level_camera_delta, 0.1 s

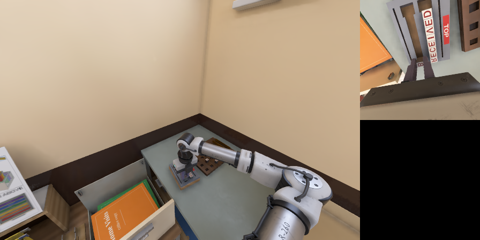R 25 559 402, 0 100 0, 89 0 46, 17. Base. Camera 1425, 0 49 87, 100 0 0

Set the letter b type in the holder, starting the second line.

R501506498500500500483 B500500500
